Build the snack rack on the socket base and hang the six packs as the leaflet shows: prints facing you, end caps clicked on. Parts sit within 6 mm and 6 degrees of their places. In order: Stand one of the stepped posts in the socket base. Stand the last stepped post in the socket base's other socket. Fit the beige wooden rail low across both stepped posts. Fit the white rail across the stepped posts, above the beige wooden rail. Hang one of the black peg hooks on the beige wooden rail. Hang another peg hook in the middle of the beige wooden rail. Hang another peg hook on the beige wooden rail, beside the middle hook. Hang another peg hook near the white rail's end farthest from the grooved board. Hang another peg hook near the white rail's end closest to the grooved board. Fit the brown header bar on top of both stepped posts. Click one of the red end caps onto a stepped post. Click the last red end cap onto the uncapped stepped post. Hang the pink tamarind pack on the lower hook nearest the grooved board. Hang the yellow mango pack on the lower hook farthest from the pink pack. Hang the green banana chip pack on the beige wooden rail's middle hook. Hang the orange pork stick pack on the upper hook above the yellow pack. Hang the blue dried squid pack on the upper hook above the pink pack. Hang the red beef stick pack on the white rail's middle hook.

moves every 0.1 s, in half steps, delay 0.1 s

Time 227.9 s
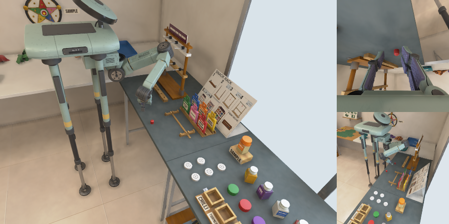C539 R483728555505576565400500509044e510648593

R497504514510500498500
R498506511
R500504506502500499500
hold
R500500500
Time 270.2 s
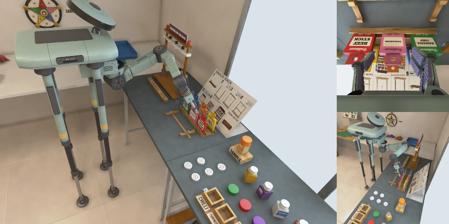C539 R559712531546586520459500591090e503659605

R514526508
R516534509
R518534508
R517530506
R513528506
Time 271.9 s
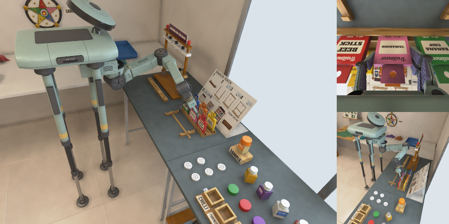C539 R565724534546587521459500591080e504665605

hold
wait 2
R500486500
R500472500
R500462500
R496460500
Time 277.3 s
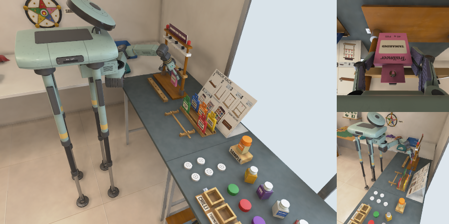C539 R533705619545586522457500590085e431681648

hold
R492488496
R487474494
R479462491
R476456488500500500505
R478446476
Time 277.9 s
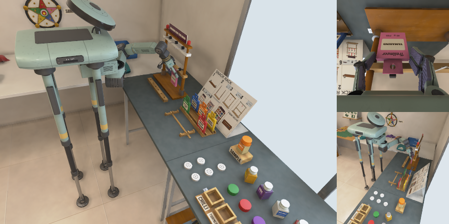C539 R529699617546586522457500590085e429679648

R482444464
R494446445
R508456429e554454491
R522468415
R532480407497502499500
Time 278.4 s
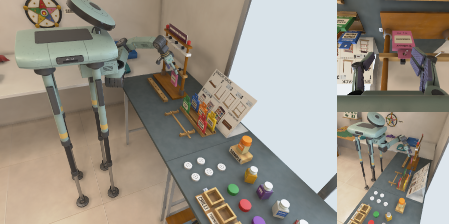C539 R528686603546586522457500590090e435668646

R540488402499502496500
R545496404499502496500
R549506407
R553510408497502497500
R556516409
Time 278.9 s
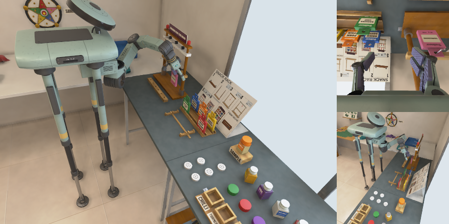C539 R539685578547586521458501591090e457655638

R556520411e589482448
R556522415e588490444
R558524415498502501500
R559528416e581502438
R561530418497502503500e592532436
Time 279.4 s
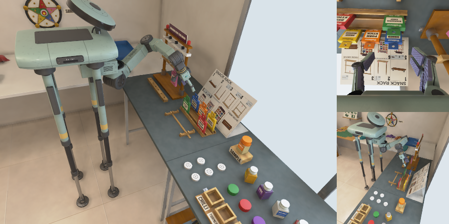C539 R554690555547586520458502591090e481650623

R562534419498502505500e590540432
R562538419498502505500e576528429
R558538421498500505500e564518425
R559538423498500505500e559520423
R559540425498502507500e554524420
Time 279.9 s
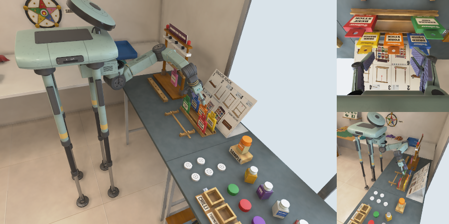C539 R570699533542589518458501591090e502656604

R560542426498502507500
R553540436
R547536448
R534530466500500500500
R523524483
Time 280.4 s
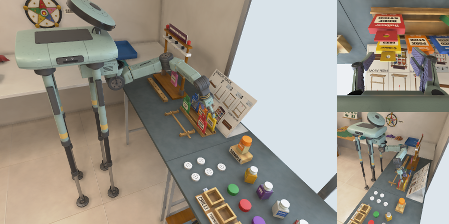C539 R584709516538591517459500591090e514662584

R511514496
hold
R500500500
hold
hold
hold
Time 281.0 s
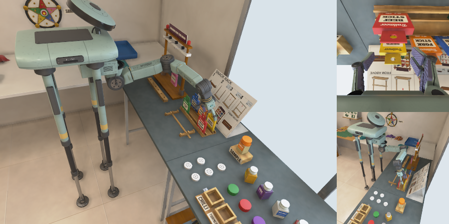C539 R586712514538591518459500591090e515664580

hold
R506514504500502500500
R513528506
R515536507
R515538507
R514534508
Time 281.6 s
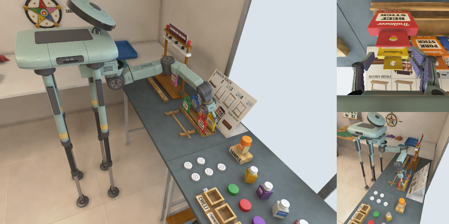C539 R588718516538591517460500591090e516666581

R513528506
R510524505
R508518504
R505510502
hold
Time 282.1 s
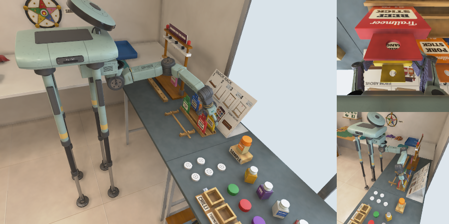C539 R591724517538591517460500591090e517670581

hold
R500500500498502501484
hold
R498500501500500500500
hold
R500500500
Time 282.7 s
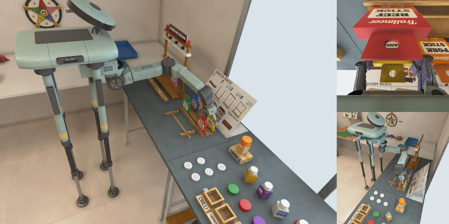C539 R591724517538591516460500592080e517670581

hold
hold
hold
R500488500
R500472500
R500458500
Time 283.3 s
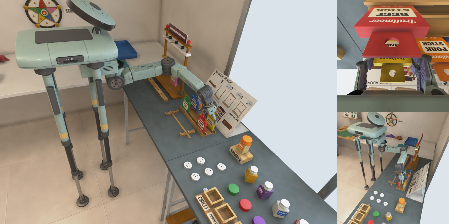C539 R591723517538591517460500592079e516670581

R498452501
R496434501
R493416505499500498500
R486406509e488464507
R478406515497500499500e484462514
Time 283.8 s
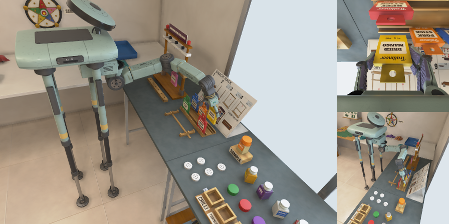C539 R590705518539591516460501592079e515662581

R465410526e476458528
R449414536498500501500
R436428547497500499500
R427444557
R421462568498498501500
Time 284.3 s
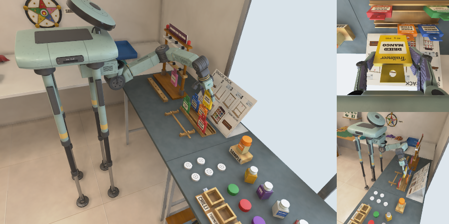C539 R578683527541590514461504592079e507652590

R418476573498498501500
R417490576498498501500
R420500577e440514584
R421508580496500501500
R424512582
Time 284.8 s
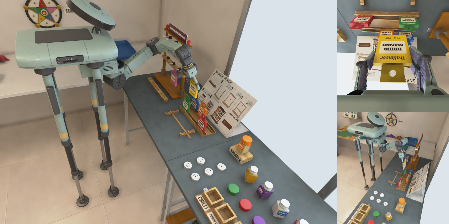C539 R556679546542590512460506591079e492650613

R424516584
R426518583499498503500
R429522586e404526568
R432524587e391520562
R434524586e385526558
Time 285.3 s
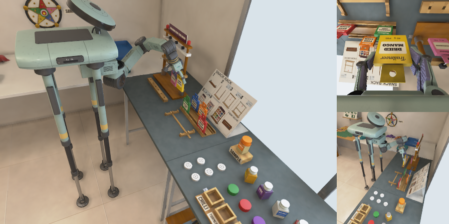C539 R537683569542590511460508591079e470657634

R435526588e373520547
R439526589500498500500e373530538
R440526591
R443526594
R444526597
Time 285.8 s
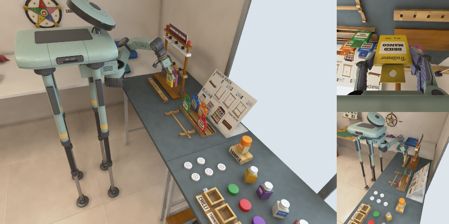C539 R522689590543590511459508591079e438666645

R446524597
R449524598503498503500e393540493
R453522598e399520482
R456520600503500503500e409528480
R459520603503500501500
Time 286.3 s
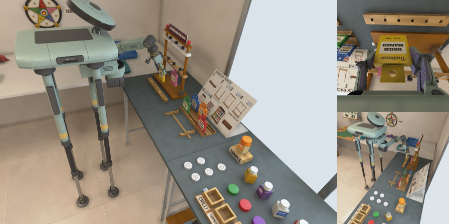C539 R507696619541590512459507591079e410680645

R464518605503498503500
R471514607505498502500
R476512607505498502500
R486508599505498502500
R498506586505498502500
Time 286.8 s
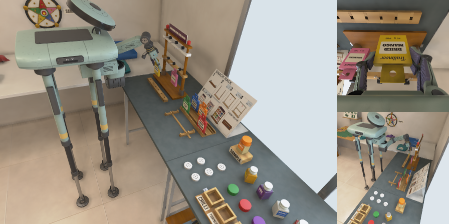C539 R498701647540591514458504591079e396689641

R510502562505498502500
R516500539
R513498517504500500500
R506498504
hold
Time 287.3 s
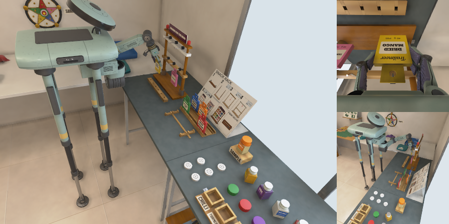C539 R500701659538591517458500591079e398689642

hold
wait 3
R508502504
R516504509
R519504510
R518504508
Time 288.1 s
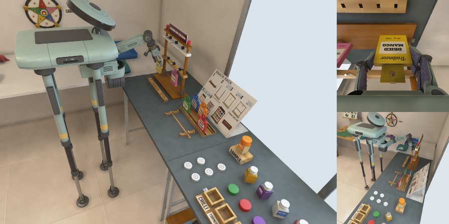C539 R502702659538591518458500591079e399689642

R515506507
R515508507
R518508508
R520506508
R521504509
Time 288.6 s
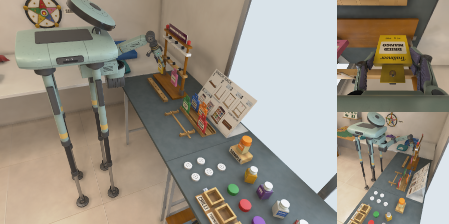C539 R507703662538591518458500591079e403689644

R521504511
R518506508
R510508505
hold
hold
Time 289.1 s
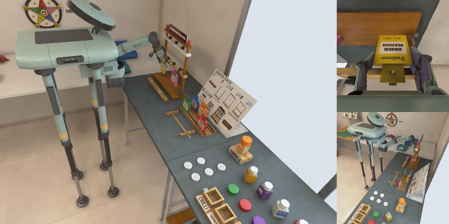C539 R511705664538591518458500591079e407689645

hold
R500500500500500500510
R500500500500500500506
hold
hold
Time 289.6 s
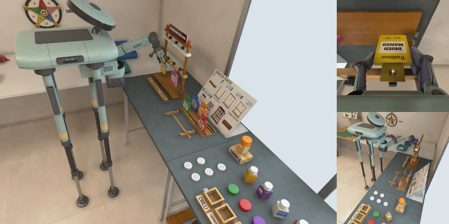C539 R511705664538591518458500591084e407689645

hold
hold
R495488498
R489472493
R482456492
R478448487500500500505
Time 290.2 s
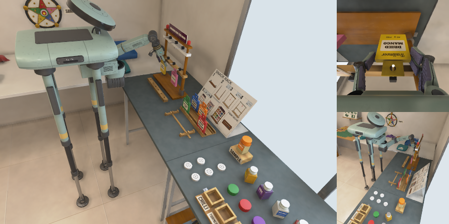C539 R510701663538591518458500591085e406687645

R475442473
R478444457500498500500
R483452438503498501500
R493464419e504472499
R505480404503500501500e509474501
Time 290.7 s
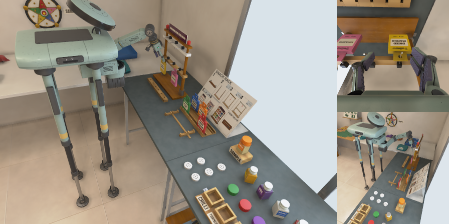C539 R504687652538590520457499590090e403679643

R516490394502500499500e506446493
R524502391502500499500e512440493
R528510391
R536518395
R540522395499502498500
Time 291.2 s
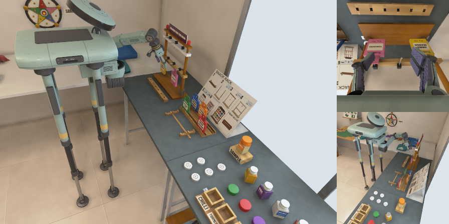C539 R509686627538590522456497590090e407667642

R542524399
R544526400
R547528402499502498500e599478502
R549530403500502496500e605480495
R550532405e602474488
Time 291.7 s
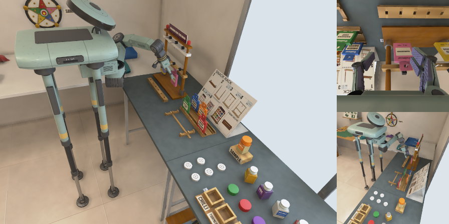C539 R520693599540589522457496590090e429658643

R551532407499502496500e605476478
R553534406499502496500e613492477
R554534410499502496500e615500470
R555534411498502494500e620524466
R555536413498502494500e613528460
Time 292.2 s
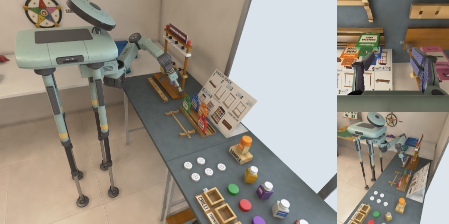C539 R535703572543588522458498591090e459653637

R552538421e595514456
R548534435499502496500e574506458
R536528459
R524524478
R512514493
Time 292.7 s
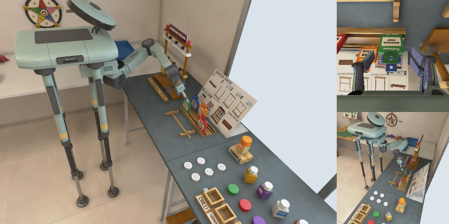C539 R547712555545587521459500591090e482657626

R504504499499502498500
hold
hold
hold
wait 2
R508512504
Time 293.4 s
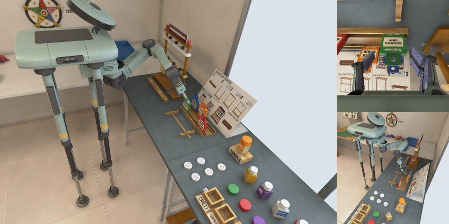C539 R548713555546586520459500591090e483658625

R515526507
R518534508
R518534508
R516530509
R514526508
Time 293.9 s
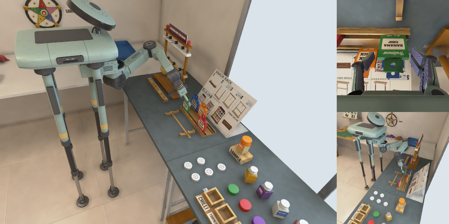C539 R551719556546587520459500591090e485661626

R510522505
R510518505
R505510502
R503504501
hold
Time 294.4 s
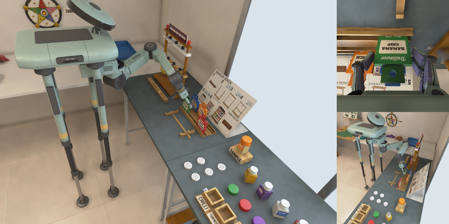C539 R554724558546587520459500591090e485664626

hold
hold
R498500501500500500485
hold
R500500500
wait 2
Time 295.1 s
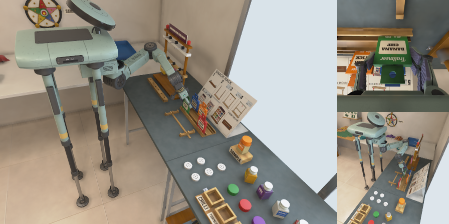C539 R554724558546586520459500591079e485664626

hold
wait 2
R500488500
R500474500
R500464500
R499462503
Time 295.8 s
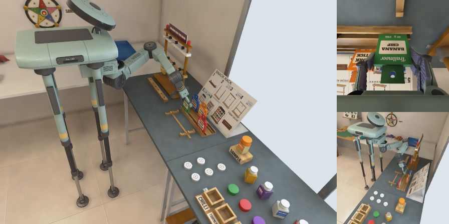C539 R554721558546586520459500591079e485662626

R492466512
R481468524498498501500
R467468542e450500533
R453470562
R443474577499500503500
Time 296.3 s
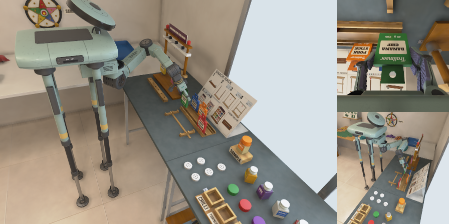C539 R550713563546587520459501591079e478659630

R439478582
R438484585499498503500
R437488588
R437490589
R439490589e384540526
